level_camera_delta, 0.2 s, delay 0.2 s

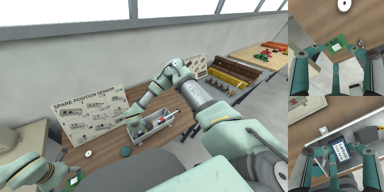R -47 621 310, 3 99 17, 92 4 -39, 29, tips 0 -18 142, 30 23 146, -11 -4 138. L -357 598 58, 0 100 0, 87 0 50, 68, tips 0 42 147, 36 -21 146, -36 -21 146. Base. Head -20 43. Camera 672, 0 69 72, 100 0 0

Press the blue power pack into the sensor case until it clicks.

R531419499498501500524t500485503i506500500m482517507 L501500499500500500501t500500500i500500500m500500500 B500500500
